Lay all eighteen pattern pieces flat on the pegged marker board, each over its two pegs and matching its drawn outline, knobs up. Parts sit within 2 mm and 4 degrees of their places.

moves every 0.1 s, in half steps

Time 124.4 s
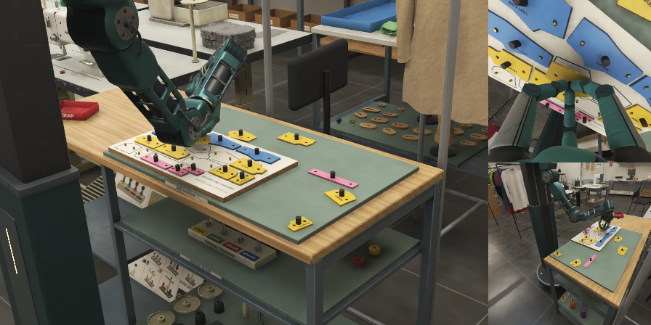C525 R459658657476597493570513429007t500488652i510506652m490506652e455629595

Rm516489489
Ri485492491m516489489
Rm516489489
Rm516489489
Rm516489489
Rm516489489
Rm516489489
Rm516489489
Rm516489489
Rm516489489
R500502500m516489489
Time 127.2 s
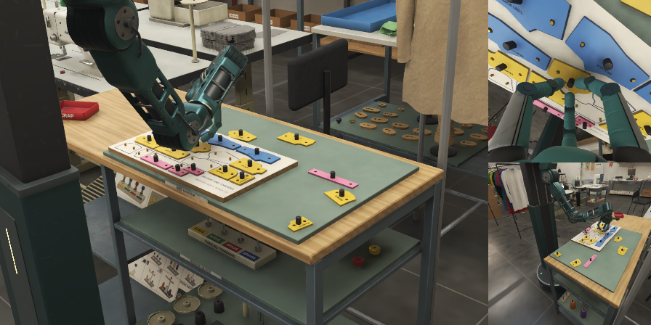C525 R459660656475597495569514429021t500481652i517510652m484509652e454630593

R517478514498516496500
R541482535498538490500
R572490564496566481500
R590496579495582475500
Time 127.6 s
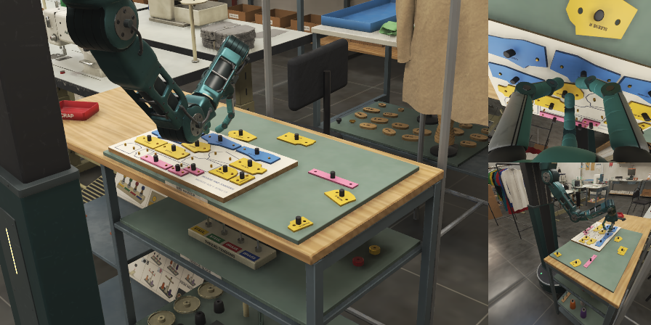C525 R471657666484599499540506409023t500480652i517510652m483510653e456627597

R590502579495582475500
R578506566495570478500
R558506552497552482500
R537506534500534487500t500500501
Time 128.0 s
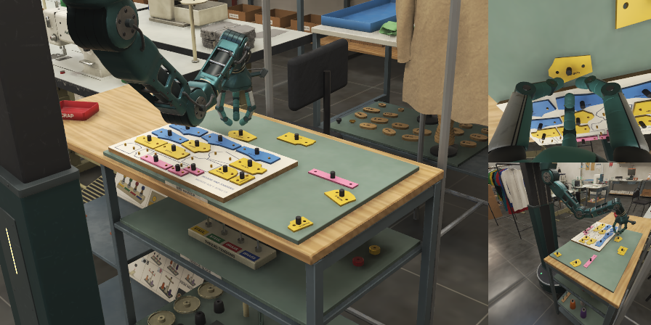C525 R486658679497600500496500400024t500480652i517510652m483510653e458620605

R518504516501518493500
R508502506501508496500
hold
hold
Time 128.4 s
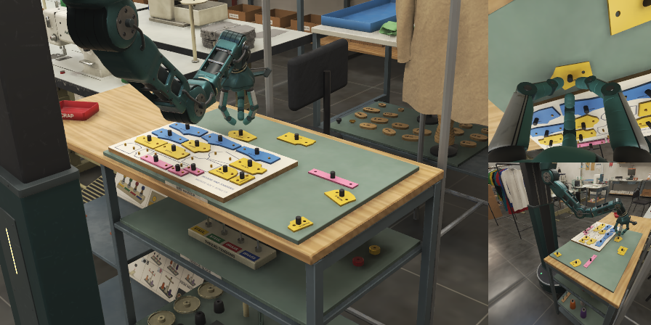C525 R488659681500600500490500400024t500480653i517510652m483510653e458619606

hold
R500508500
R501516498
R501522498
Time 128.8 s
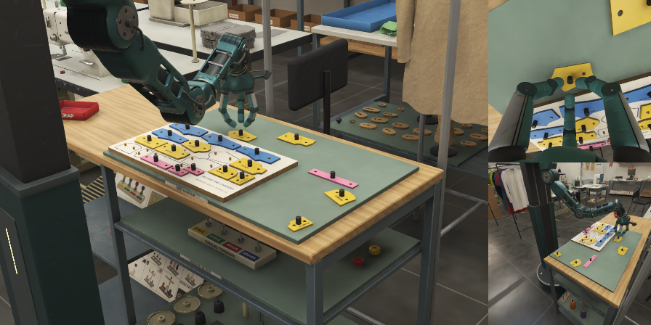C525 R488661680500600500490500400024t500480653i517510652m483510653e457620606

R501526498t500504500i498499500m503499500
R500528500500502500500t500506500i496498500m504497500
R498526499t500506500i496498500m505497500
R498518499t500506500i496497500m505497500
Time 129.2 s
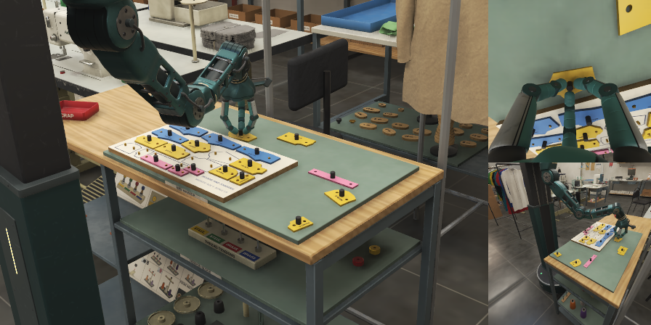C525 R488667680500600500489500401014t500486653i514508652m487508653e457621605

R500510500t500506500i496497500m505497500
Rt500506500i496497500m505497500
Rt500502499i499499500m502499499
R501502498t500506496i493496496m509495495
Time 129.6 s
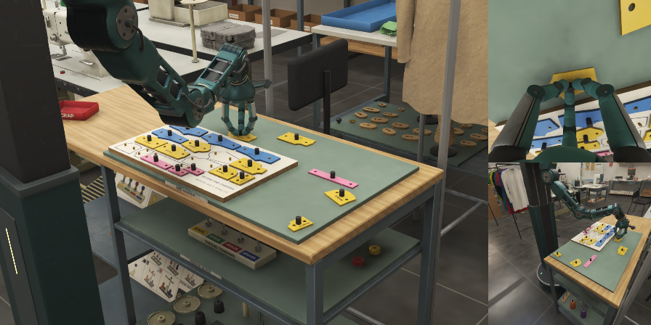C525 R488667680500600500489500401009t500489654i512507653m488507654e457621605

Rt500512493i486492491m515491490
Rt500515491i482490488m519489487
Rt500510495i488493493m513492492
R500496500
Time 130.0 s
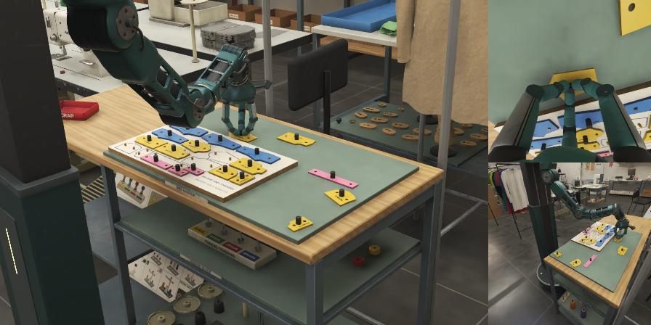C525 R488668680500600500489500401006t500490652i511506652m489506652e457621605

R500490500
R499482502
R499476502
R498472496
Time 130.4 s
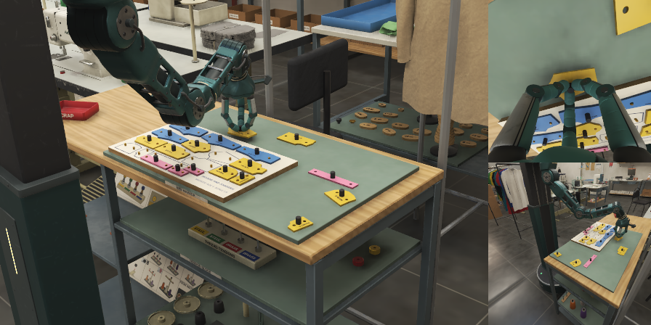C525 R488663680500600500489500401007t500490652i511506652m489506652e457621605

R498468490
R492468467
R482468432
R471476402t500510495i487493492m514492492
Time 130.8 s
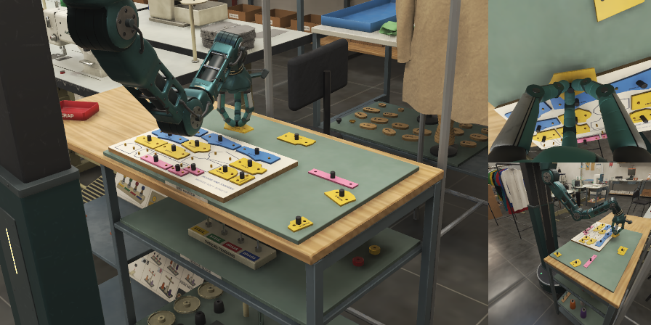C525 R485657670500600501489501401006t500490652i511506652m489506652e456625601

R465488384t500512494i485492491m516491491
R468500383t500513493i483491489m517490489
R470506393t500514493i483490489m518490488
R474508413
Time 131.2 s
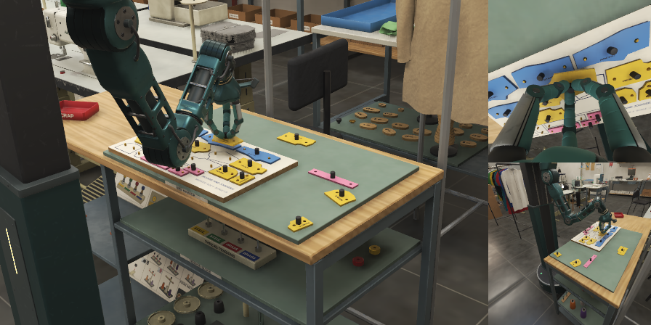C525 R478656647501600501489501401006t500491652i511506652m490506652e449636584

R481512436m518490488
R487512460
R494506479t500511494i485492491m516491490
R499502492t500509495i488493493m513493492
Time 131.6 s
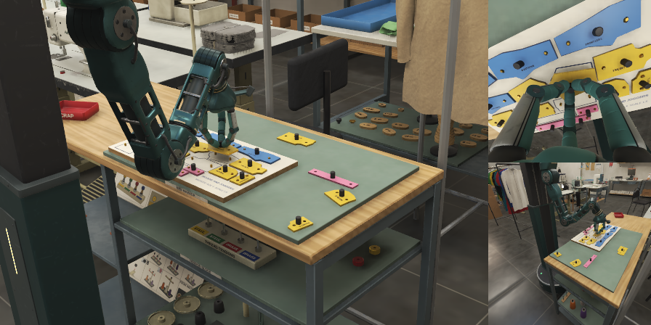C525 R476658639500600500489500401006t500491652i511506652m489506652e446639576

hold
hold
hold
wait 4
R500506500500498500500
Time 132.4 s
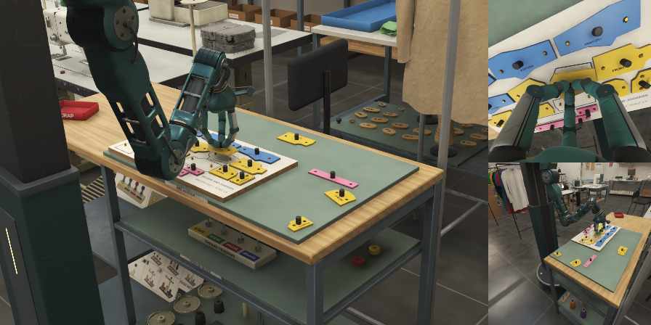C525 R476658639500600500489500401006t500490652i511506652m489506652e446639576

R500512500502496501500
R501516498
R503516500500498500500
R500516500
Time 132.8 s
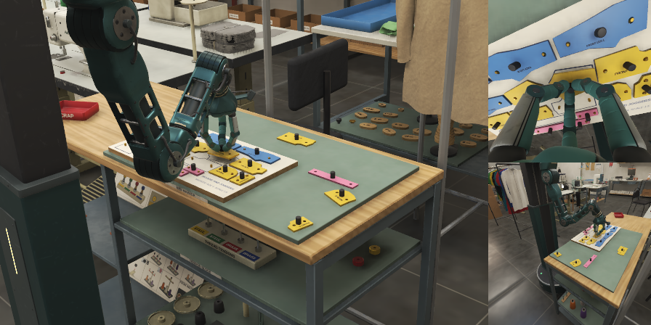C525 R476661639500600500492500400006t500490652i511506652m489506652e445640575

R500516500t500507497i490495495m510495495
R500514500t500502499i497498498m504498498
R500510500t500499500i501500500m499500500
Rt500499500
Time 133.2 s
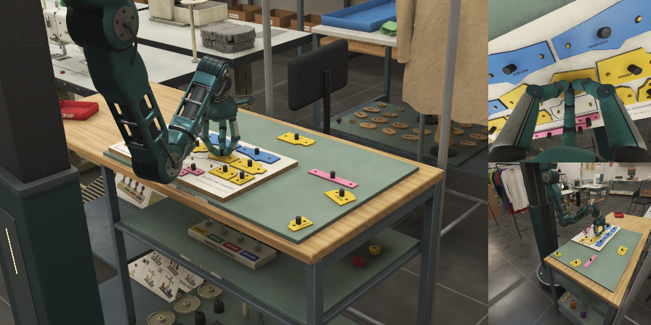C525 R476664639500600500492500400009t500489653i512507652m488507653e444640574

Rt500498500i501501500m499501500
Rt500498500i502501500m498501500
R500502500t500496500i504502500m496502500
Rt500495500m496503500
Rm496502500
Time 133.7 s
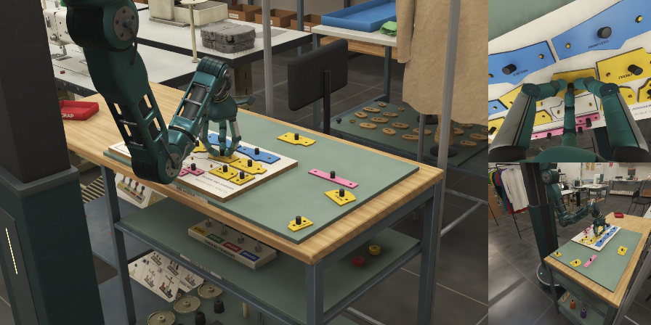C525 R476664639500600500492500400017t500485652i515509652m485509652e444640573

Rt500497500m497502500
R500496500t500498500i501501500
R500490500t500494500i504502500m497502500
R500484500t500496500i503502500m499500500
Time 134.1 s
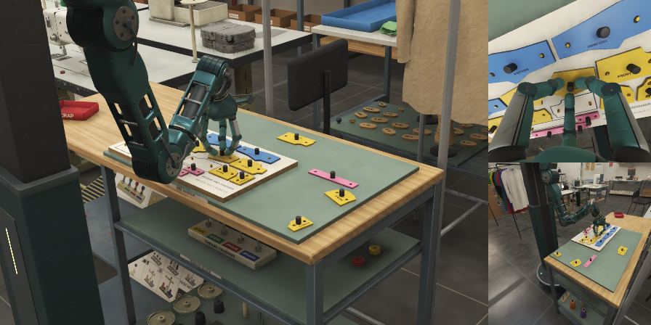C525 R476663639500600500492500400024t500480652i518510652m482510652e444640574

R502478501500498500500t500498500i501500500
R514478509500490497500
R531480519500480494500
R566486537499456489500
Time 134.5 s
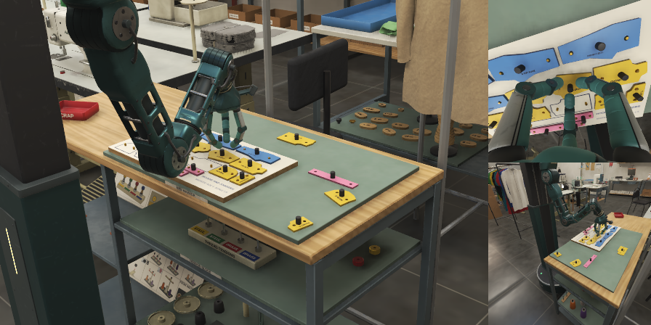C525 R481659642503600500503500400025t500479652i518510652m482510652e448638578

R597490556500432482500
R612494566501422477500
R615496566501422477500
R610496562501422477500
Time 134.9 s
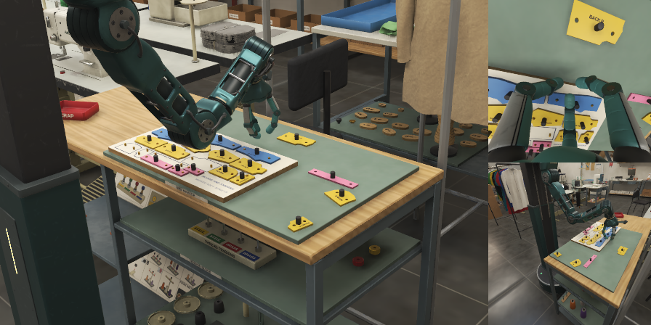C525 R505657656517598505556495417025t500479652i518510652m482510652e463628590

R603498558502426479500
R588504551503436481500
R573508541501448483500
R549510529500464487500
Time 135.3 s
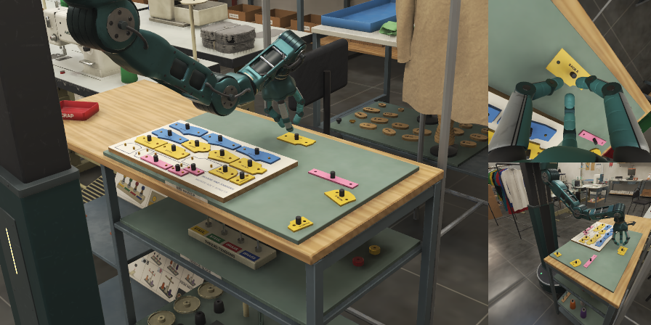C525 R523658666525596516585486449025t500479652i518510652m482510652e477612600

R530508517501478493500
R515506507501488496500
R506504502
R502502501500498500500
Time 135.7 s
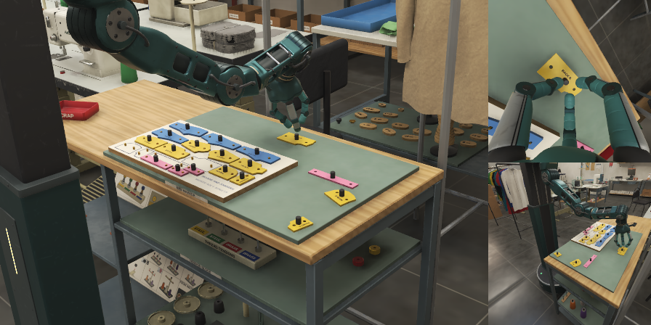C525 R526659668526595518588484456025t500479652i518510652m482510652e480607602

hold
hold
hold
R500506500
R500514500
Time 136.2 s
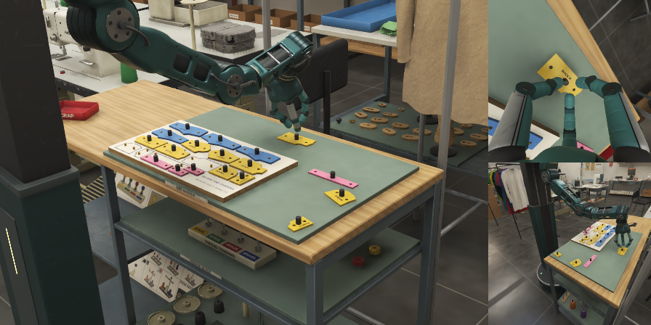C525 R526660668526595518588484456025t500479652i518510652m482510652e480607603

R500522500
R500526500t500502500i498499500m502499500
R500526500501500498500t500505500i496498500m504498500
R501524498
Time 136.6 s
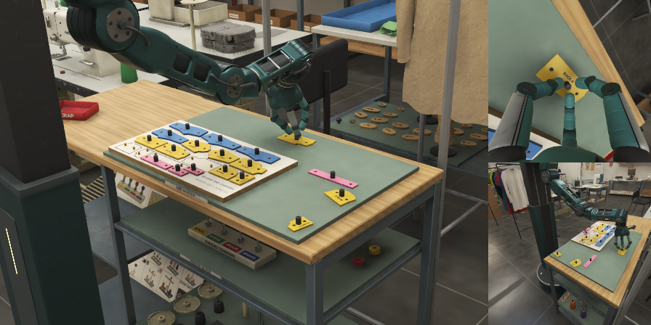C525 R526665668526595518588484456021t500482652i516509652m484509652e480607602

R500518500t500505500i496498500m504498500
R500510500t500505500i496498500m504498500
Rt500504500i496498500m504498500
Rt500504500i496498500m499500500
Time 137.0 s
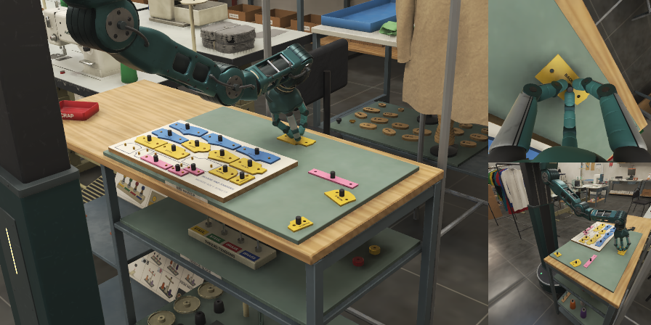C525 R526667668527595519588484456011t500488652i512507652m487507653e480607602

Rt500499500i496498500
Rt500504498i494497497m507496497
Rt500509495i488493492m514492493
R500496500t500514493i483490488m519489489e502492501
R500486500e502480501
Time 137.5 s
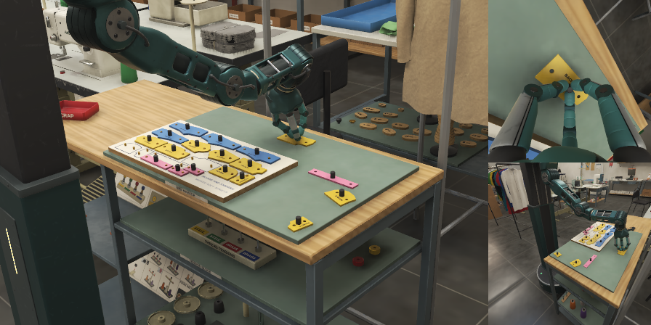C525 R526667668526595518588484456007t500489652i510506652m489507652e480607602

R500472500e500468500
R500460500i485491490e500460500
R500448500e500456500
R500442500e500456500
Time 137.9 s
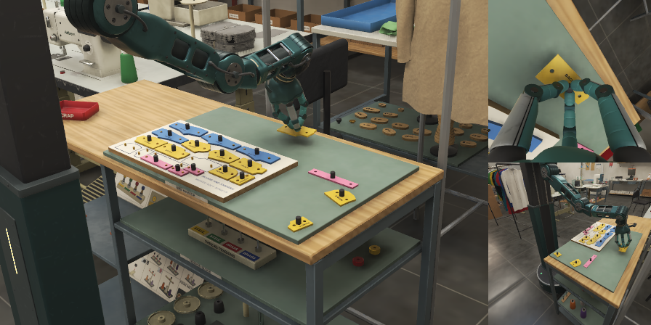C525 R526659668526595518588484456006t500489652i509505652m489507652e480599602

R500448500e500456500
R498456499e500456500
R498456499e500456500
R500454500e500454500
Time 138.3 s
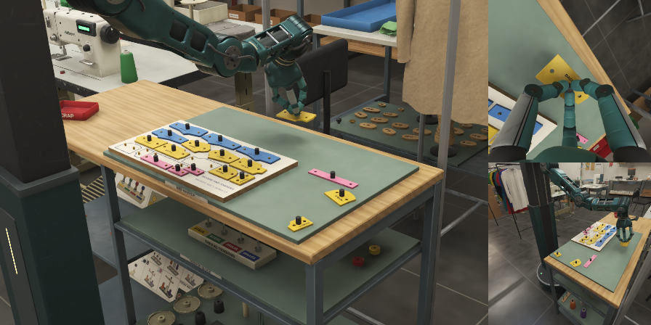C525 R526648668526595518588484456006t500489652i509505652m489507652e480589602

R500456500e502454501
R500454500e502456501
R500456500e500458500
R500458500e500456500
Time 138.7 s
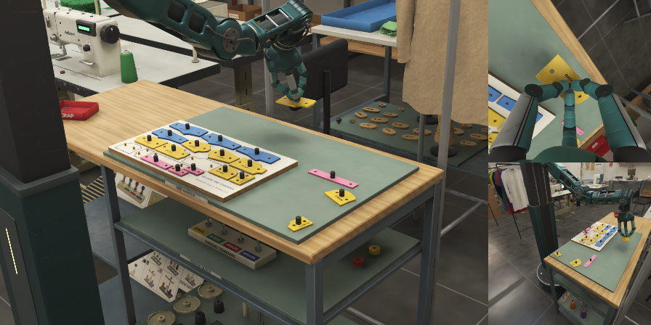C525 R526638668526595518588484456006t500489652i509505652m489507652e480580602

R500456500e500454500
R500454500e500454500
R500456500e500456500
R498460499e500458500
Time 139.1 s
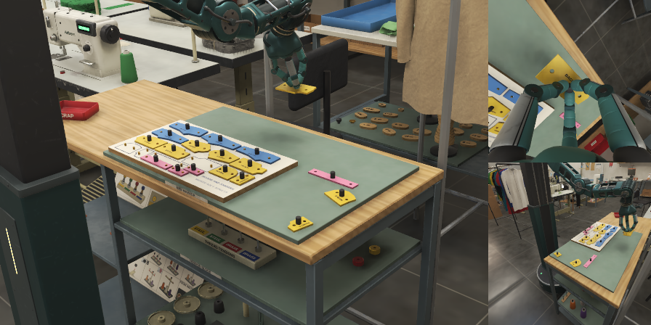C525 R526629668526595518588484456006t500489652i509505652m489507652e480570602

R500468500e500456500
R500478500e502464501
R500490500
hold
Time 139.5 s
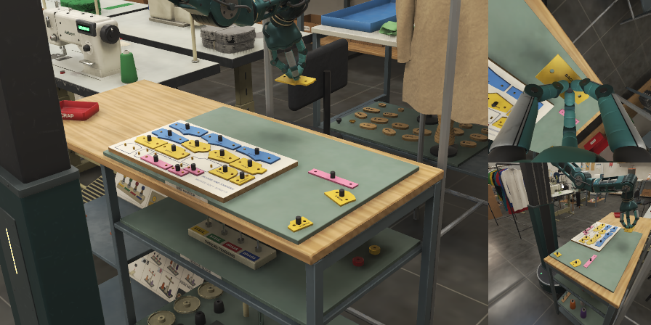C525 R526624668526595518588484456006t500489652i509505652m489507652e480563602

hold
hold
hold
R500498500500496497500
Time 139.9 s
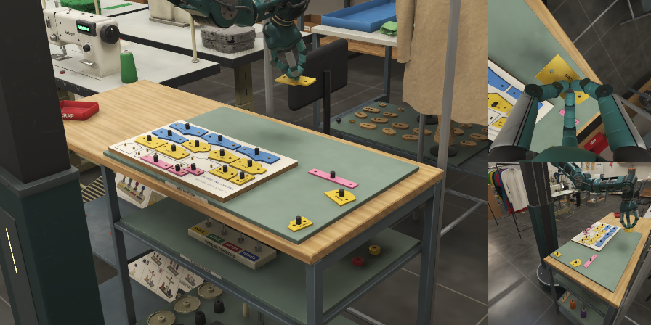C525 R526624668527595518588484456006t500489652i509505652m489507652e480563602

R500502503501488490500i484492490m517489489
R498508506502470479500i484492490m517489489
R492512509504452467500i484492490m517489489
R481516510502434457500i484492490m517489489
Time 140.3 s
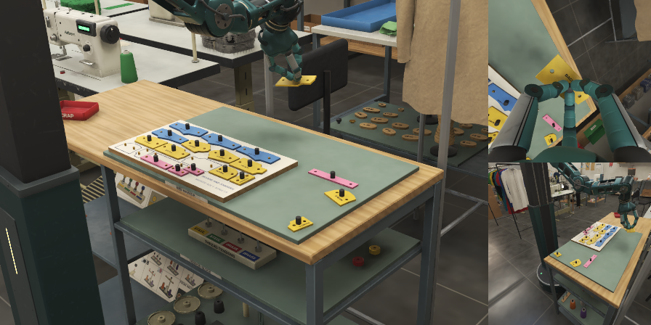C525 R525626670537588529592467480006t500489652i509505652m489507652e476568601

R467520511499422452500t499512493i484492490m517489489
R453524510496414455500t499512493i484492490m517489489
R441526508494410458500t499512493i484492490m517489489
R432528503488410461500i484492490m517489489
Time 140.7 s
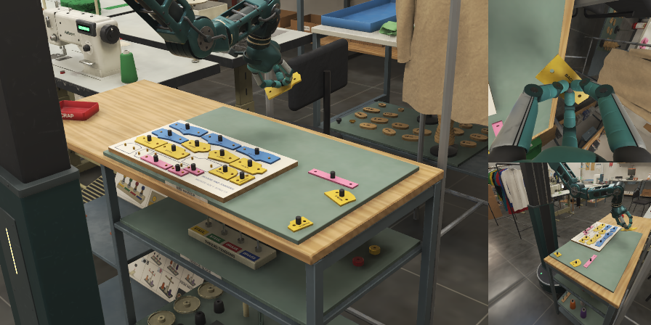C525 R515631672538576552571439537006t500490651i509505652m489507652e466578597

R424532496484408466500i484492490m517489489
R417536490482408469500i484492490m517488489
R412540480478408473500i484492490m517488489
R408544467474406478500i484493490m517488489
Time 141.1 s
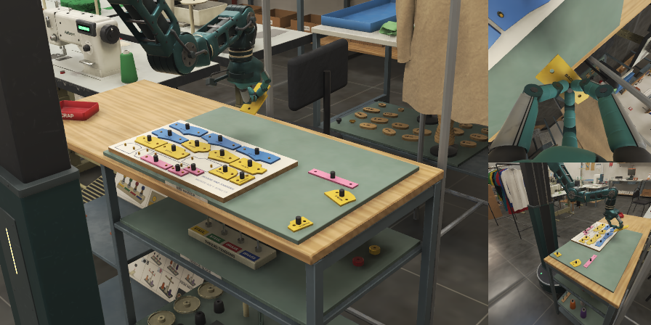C525 R496639669516579560516438577006t500489651i509505652m489506652e456585593

R407546455469406484500i484493490m516488489
R409546441463408487500i484493490m516488489
R415544430461410490500i484493490m516488489
R421540420457412495500i484493490m516488489
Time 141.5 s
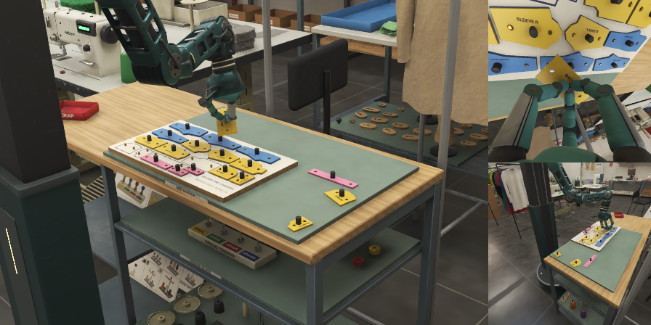C525 R476649655489592537455462581006t500489651i509505652m489507652e448590588

R430534412454416498500i484493490m516488489
R443528412455422501500i484493490m516488489
R455524420458432504500t499512493i484493490m516488489
R469522437466450503500t499512493i484493490m516488489
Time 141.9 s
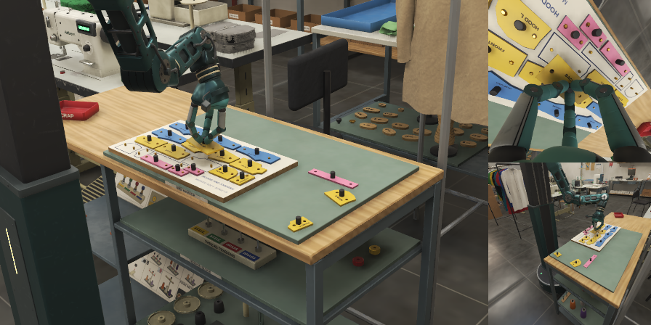C525 R464655636478598497417483554006t500489651i509505652m489507652e442593585

R482522456475466502500t499512494i484493490m516488489
R492516475486480501500t499512494i484493490m516488489
R496508489494490500500t499512494i484493490m516488489
Rt499512493i484493490m516488489
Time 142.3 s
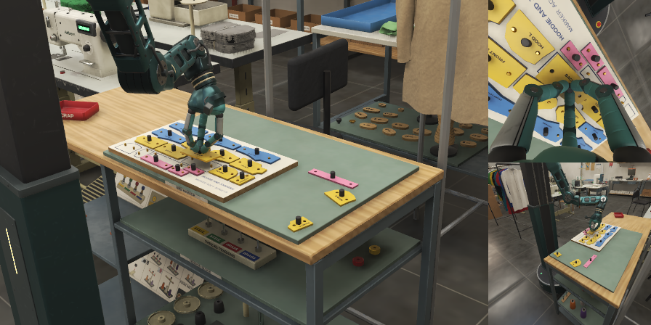C525 R463658631479597485411487544006t500489652i509505652m489506652e440593585

Rt499512493i484493490m516488489
Rt499512493i484493490m516488489
Rt499512494i484493491m516488489
Rt499512494i484493491m516488489
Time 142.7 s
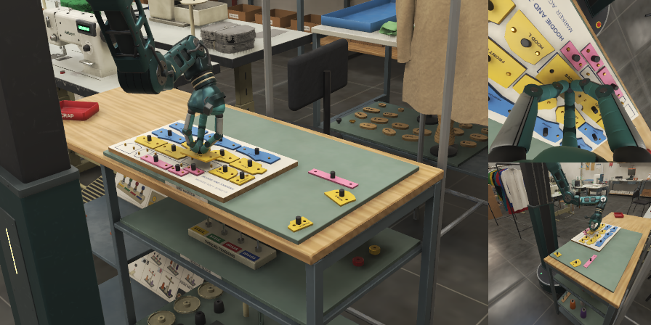C525 R463658631479597485411487544006t500489651i509505652m489506652e440593585

Rt499512494i484493491m516488489
Rt499512494i484493491m516487489
R500500500t499512494i484493491m516487489
Rt499512494i484493491m516487489
Rt499512493i484493490m516487488
Rt499512493i484493490m516487488
R501504498503502497500t499512494i484493491m516487489
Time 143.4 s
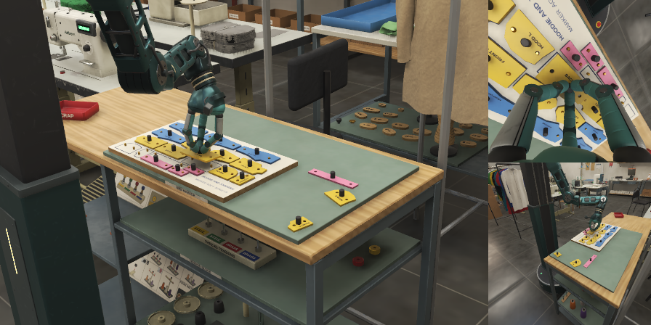C525 R463658631479597485411487544006t500489651i509505652m489506652e440593585

R500510497507504495500t499512494i485493491m516487489
R498514496t499512494i485493491m516487489
R500516497504502498500t499512494i485493491m516487489
R500516500501502498500t499512494i485493491m516487489
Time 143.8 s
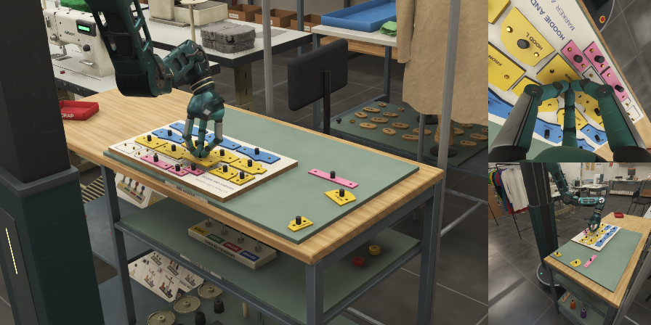C525 R463661631481598489412488546006t500489652i509505652m489506652e440594582

R500516500t499509495i488495493m513490492
R500512500t500503499i496498498m504497498
R500510500t500499500i501500500m499500500
R500506500t500499500
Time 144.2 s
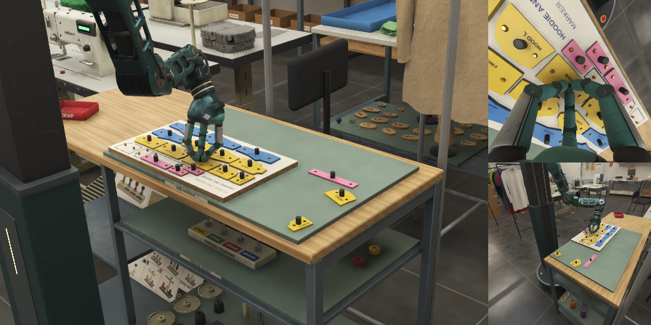C525 R463664631481598489412488546009t500488652i511506652m488507652e440594583

Rt500498500i501501500m499501500
Rt500498500i502501500m498501500
Rt500497500
Rt500497500m498501500
R500496500t500497500m498501500
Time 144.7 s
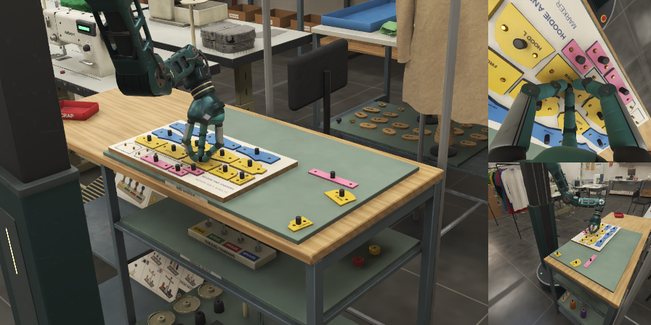C525 R463664631481598489412488546013t500486651i513507652m486508652e440594583

R500490500t500496501i502501500m496502500
R500484500t500495501i504502500
R503478500i504502500
R515478494501498498500
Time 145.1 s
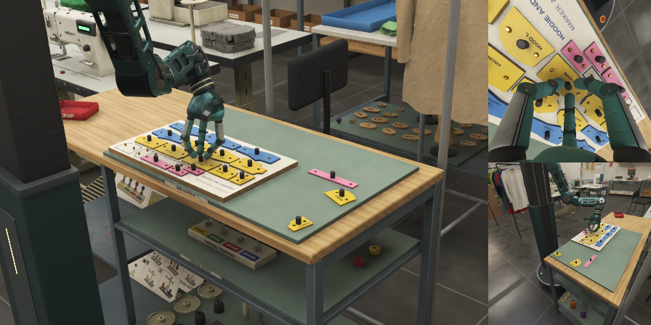C525 R463661631481598489412488546022t500481652i516509652m483510652e440594582

R535480490501494498500m499500501
R575486477504488495500
R613492465508482494500
R633498458508478494500
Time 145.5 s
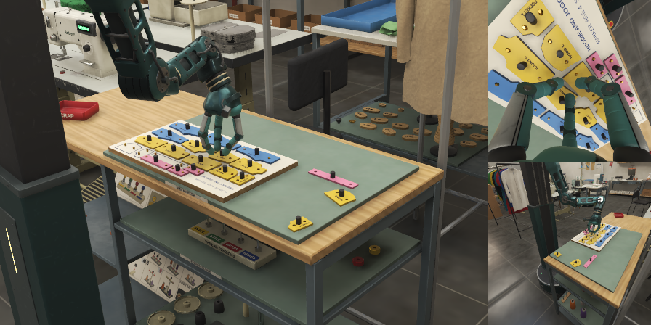C525 R478658626485598491408489538024t500480653i517510652m482510653e443595578

R638498457506476492500
R640500459506476490500
R640500459508478488500
R638502457508478491500
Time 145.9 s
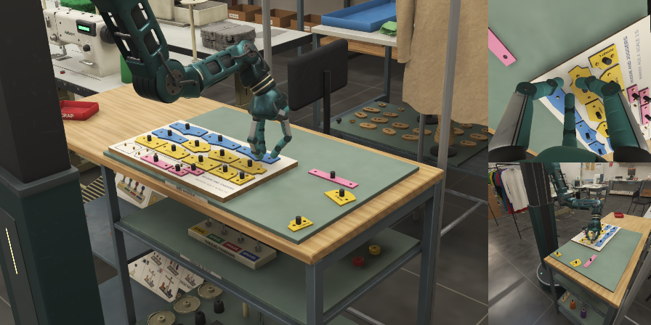C525 R508658617492599494403493521024t500480653i517510652m482510653e451594575

R637500459508478491500
R627502461508478491500
R609502467508482491500
R584504475506486492500
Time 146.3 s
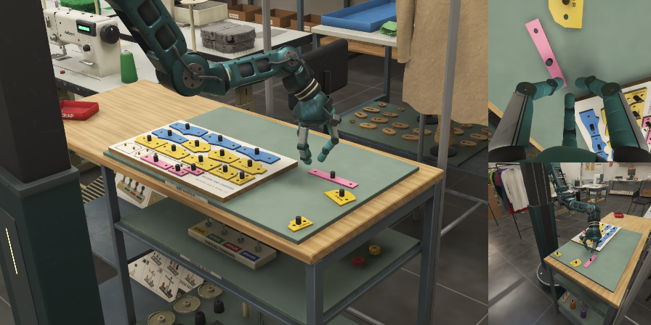C525 R534658608497600498400497506024t500480653i517510652m482510653e464590574

R561506484504490495500
R533504492501494496500
R515502497
R504502498
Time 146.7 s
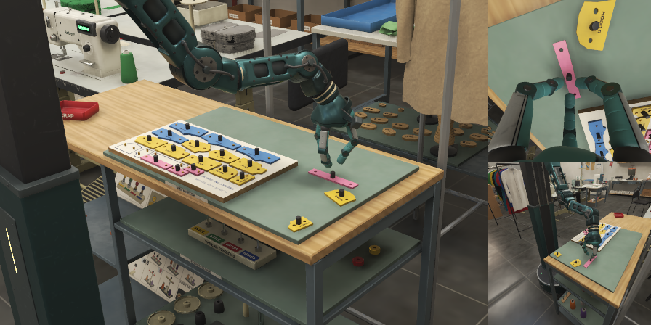C525 R543659606500600499400500501024t500480653i517510652m482510653e470587574

hold
hold
hold
R500506500
R501514498502498501500
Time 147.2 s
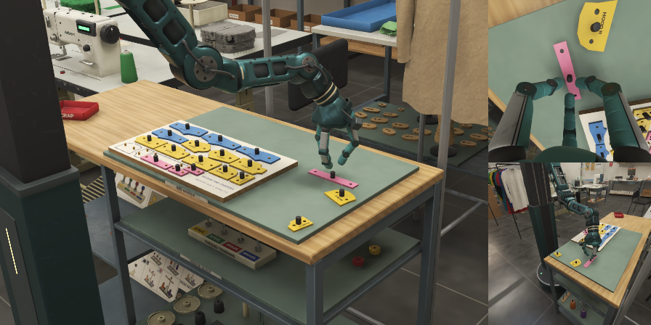C525 R544660606500600500400500501024t500480653i517510652m482510653e470587574

R501522498
R501526498t500503500i498499500m503498500
R500526500t500505500i496498500m505497500
R500524500t500505500
